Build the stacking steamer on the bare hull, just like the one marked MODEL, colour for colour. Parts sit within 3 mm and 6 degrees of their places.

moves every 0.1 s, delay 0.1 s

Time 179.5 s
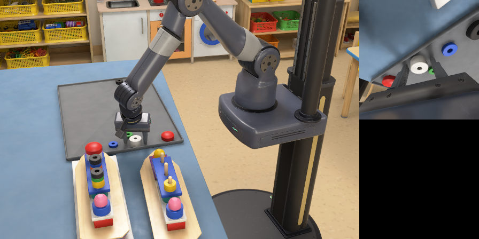C532 R461714566502594535400500505056e503589567

hold
hold
hold
hold
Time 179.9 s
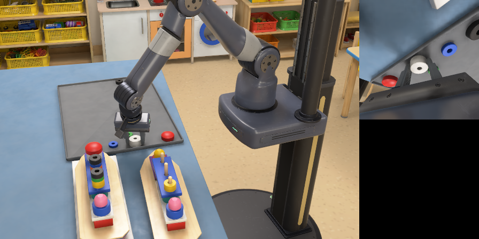C532 R461714566502594535400500505041e503589567

R501498500
R501491500
R502482498
R507471489500502500500
R513464479500503500500
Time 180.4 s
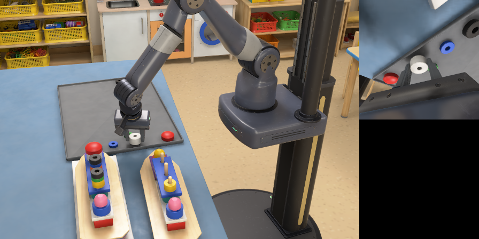C532 R461709565502594535400500505041e507585568

R518462467500505500500
R522463459500506500500
R524464454500507500500
R525466455499508499500
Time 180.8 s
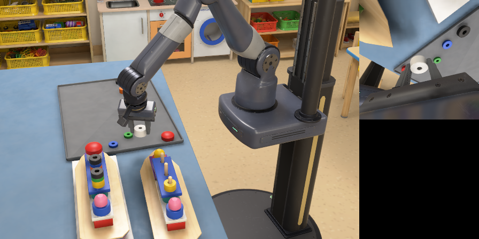C532 R471691547504594535401499515041e518578564

R525466454499508499500
R525467453499508500500
R525470453500508500500
R524475455500506499500
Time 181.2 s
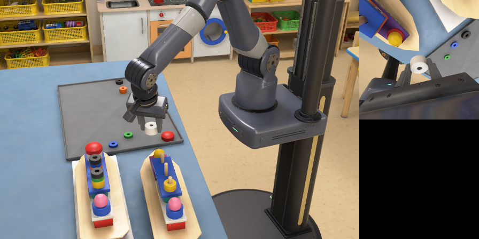C532 R480678529508594533403499525041e526576558

R521484461499504499500
R517494469499503500500
R511504481
R506509491
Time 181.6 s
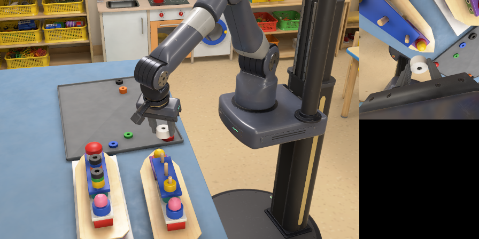C532 R489673513510594533405500531041e529578552

R502507498
R500502501
hold
hold
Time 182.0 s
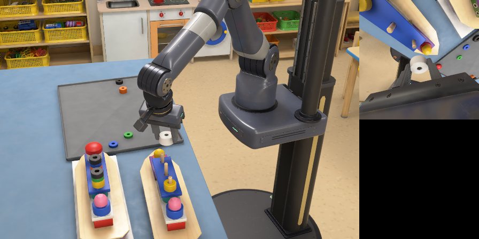C532 R489675511510594533405500531041e529579551

hold
hold
hold
R500499502
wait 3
R499500496
R497501490
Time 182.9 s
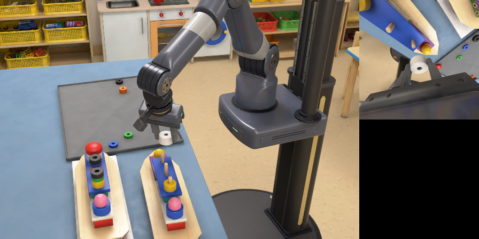C532 R489675510510594532405500531041e528580551

R495502486501500499500
R495502486
R496503488
R498504493
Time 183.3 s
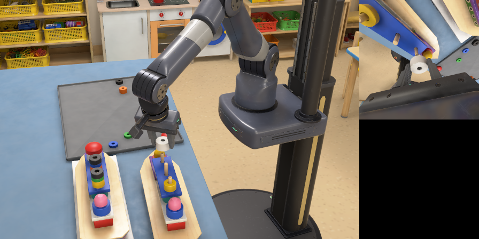C532 R487677505511594534405500531041e526584546

R499505497
R499506500
R500507501
R501509502
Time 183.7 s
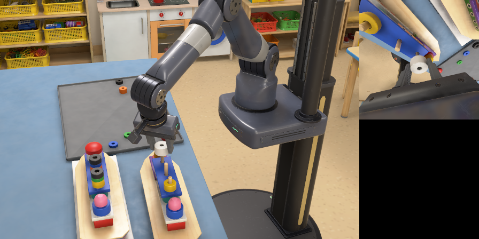C532 R487680503511594533405500531041e525586545

R501512502
R500516501
R500514501
R500510501
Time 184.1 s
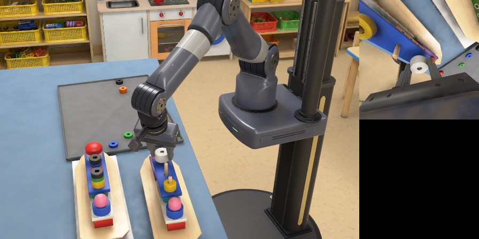C532 R487686503511594534405500531041e524588543

R500505501
hold
hold
R500499501
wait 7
R500499501500500500510
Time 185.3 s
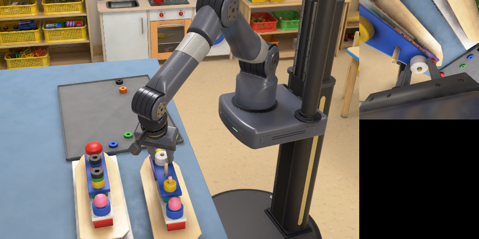C532 R487687503511594534405500531041e524589543

R500499501500500500508
hold
hold
R501497502
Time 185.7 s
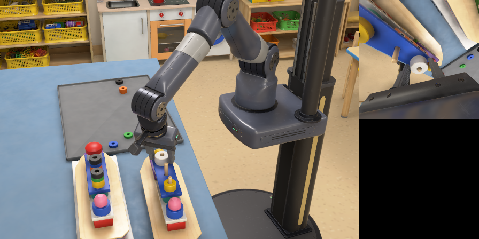C532 R487687503511593534405500531049e523589543

R501489502
R500481503
R497478510
R494479522
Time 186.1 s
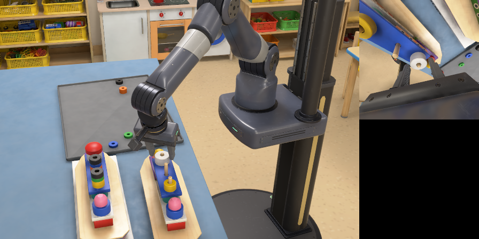C532 R486682504511594534405500531049e525586545

R489486539
R486495552
R483501561
R482504563
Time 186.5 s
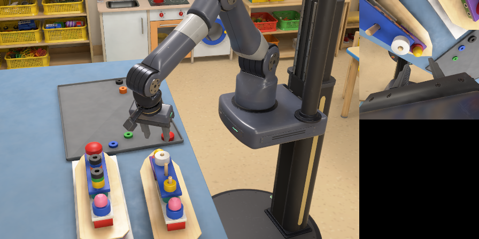C532 R481677522511594533405501531049e524578557

R483506563
R483506564
R482506562500500501500
R481507563500500501497
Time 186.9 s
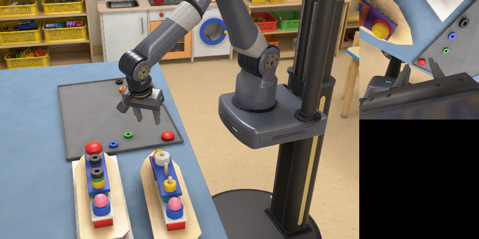C532 R473680549511594533405501531049e521573570

R482507562
R483507563
R483506563
R482506562
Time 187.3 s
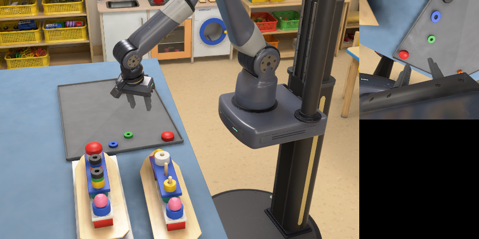C532 R465683577511594532405501531046e517572582

R481506563
R482507563
R482507563
R481507563
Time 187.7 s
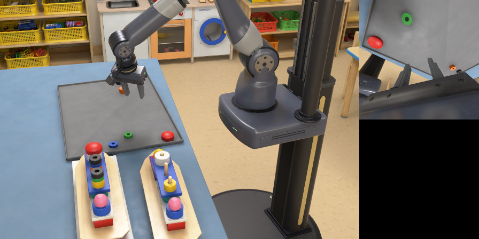C532 R457686604511594532405501531046e512575594

R481506563
R481507562
R482508563
R482509563
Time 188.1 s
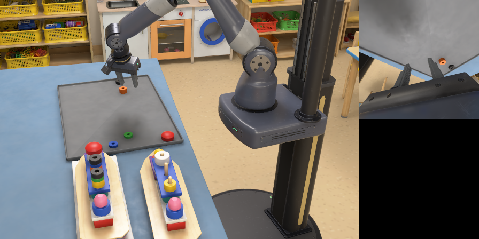C532 R449690631511594532405501531046e505580606

R482512560
R483515555
R487519545
R490521534
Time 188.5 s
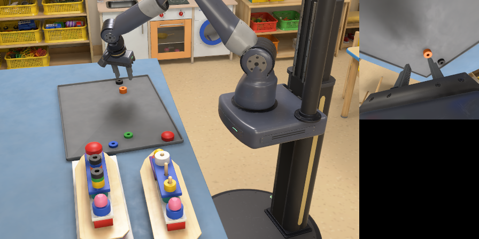C532 R441697658511594532405501531046e498590619

R494519519
R497514507
R499507501
hold
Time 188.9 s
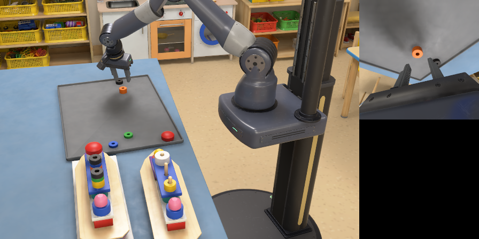C532 R439703663511594532405500531046e495595622

hold
hold
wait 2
R502500499
hold
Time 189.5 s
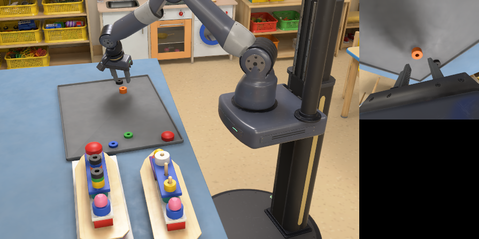C532 R439703663511594532405500531046e495595622

R501499499
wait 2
R501507500
R501514500
R501519500
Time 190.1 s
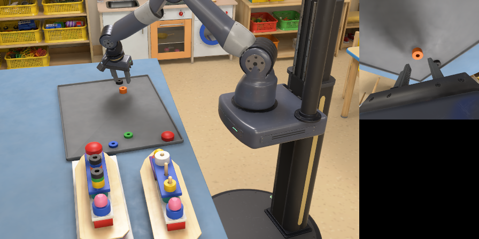C532 R439706663511594532405500531046e494597623

R500520500
R500517500
R501511500
R501504500
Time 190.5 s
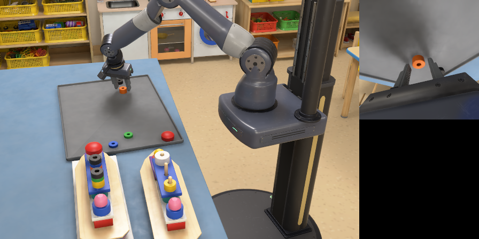C532 R439713663511594532405500531046e491601623

hold
hold
R501499499500500500474
hold
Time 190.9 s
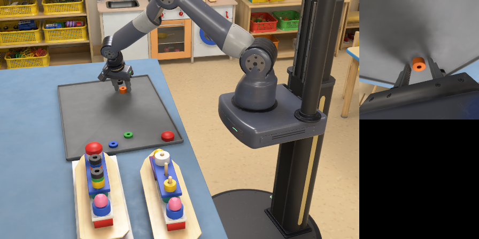C532 R439714663511594532405500531042e491601623

hold
hold
hold
hold
R501495500
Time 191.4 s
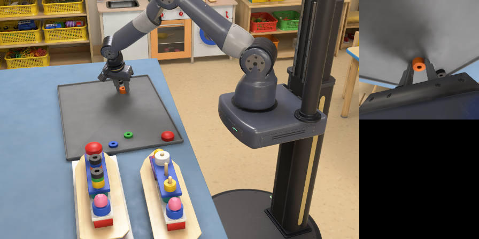C532 R439714663511594532405500531030e491601623

R501486500
R503478492
R507474478
R512474462
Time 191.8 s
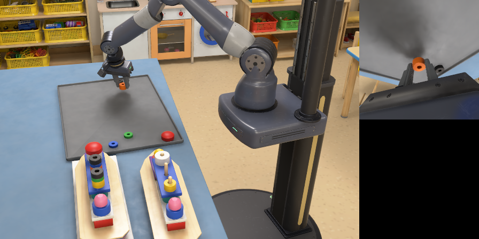C532 R441705656511594533405500531030e494595620

R515477449
R517481442
R518484440
R518485439
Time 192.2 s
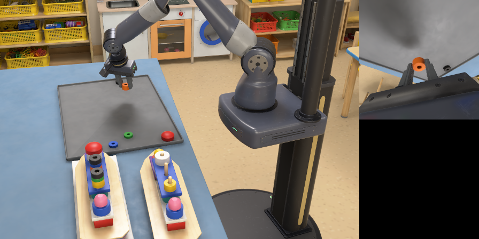C532 R447698635510594533405500531030e501584607

R518486439
R518485438
R518485438
R518486439
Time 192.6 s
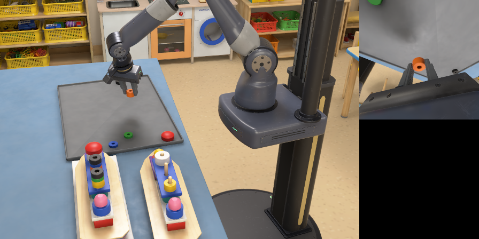C532 R456690605510594533405500531030e509577594

R518486439499500500500
R518486440
R518486439
R517486439
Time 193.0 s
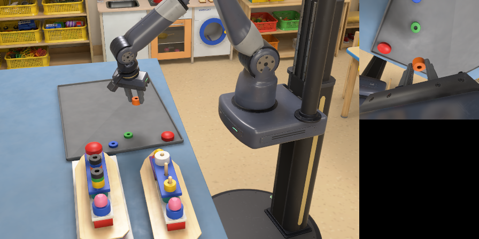C532 R463685582510594533405500531030e516573582

R517486440
R517485439
R518485440
R518485439
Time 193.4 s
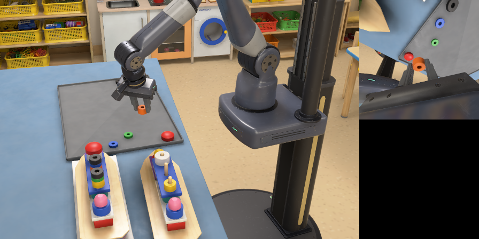C532 R470679556510594533405500531030e522573572

R517486439
R517486439
R517486440
R518486440
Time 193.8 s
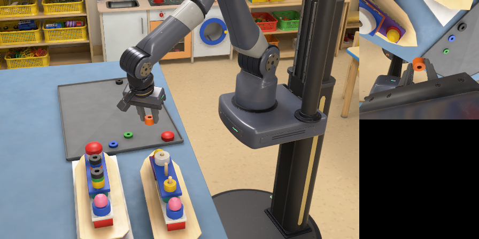C532 R478673529510594533405500531030e525576560

R518487441
R518489440
R517492441
R515498449
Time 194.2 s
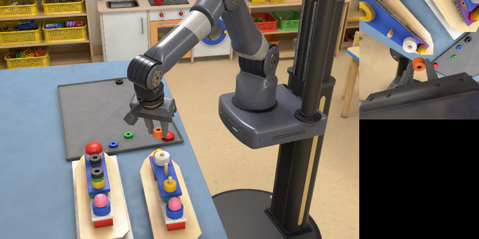C532 R486668502510594533405500531030e527583547

R513505459
R509510472
R505513485
R501510495
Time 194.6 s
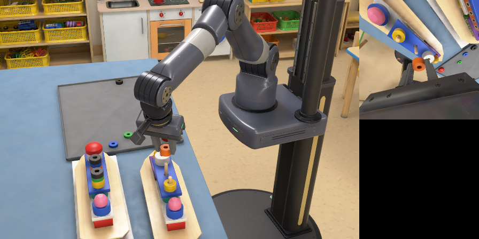C532 R490672489511594533405500531030e527591538

R500504500
hold
hold
hold
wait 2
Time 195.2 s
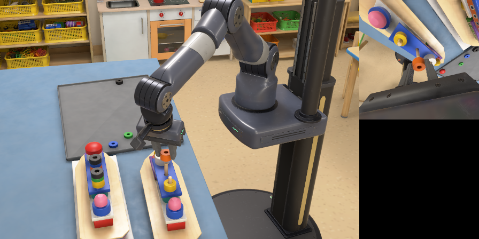C532 R490673489511594533405500531030e527592538

R500499503
hold
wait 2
R501500501
R501502501
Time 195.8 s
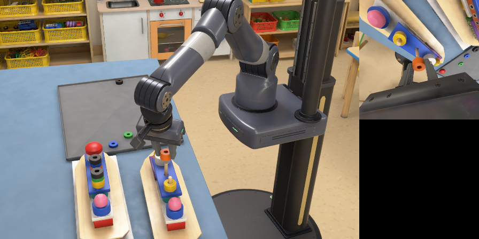C532 R490673489510594533405500531030e527592538

R500503501
R500504501
R500505501
R501506501
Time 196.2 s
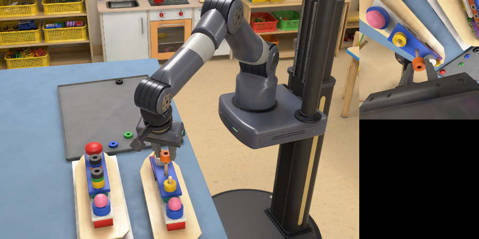C532 R490675489511594533405500531030e526592537

R501507501
R501507501
R500508501
R500510501
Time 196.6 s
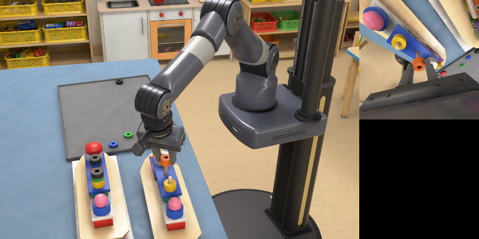C532 R490678489511594533405500531030e526594537

R500515501
R501518501
R501515501
R500509501
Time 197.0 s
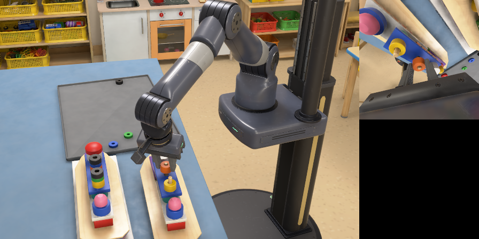C532 R490685489511594533405500531030e525596535

R500503501499500500500
hold
R501500502
hold
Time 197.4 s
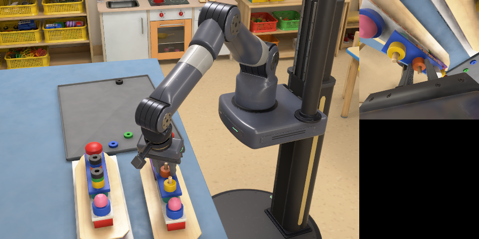C532 R490687489511594533405500531030e525596535

hold
R500500501500500500510
R500500501500500500509
hold
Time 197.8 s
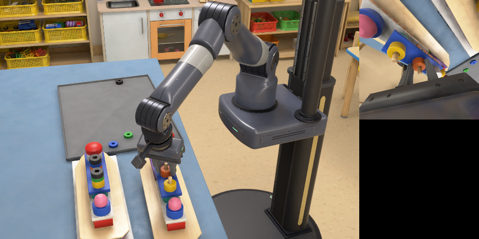C532 R490687489511594533405500531039e525597535

hold
R501497502
R501490502
R501481502
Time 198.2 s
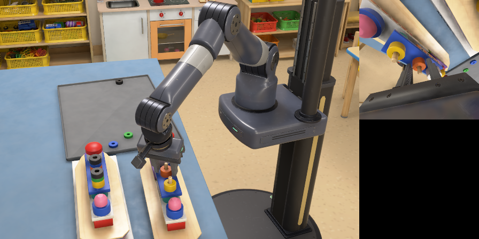C532 R490686489511594533405500531039e525596535

R499474506
R496473513499501500500
R491478525499502501500
R487486536499503501500
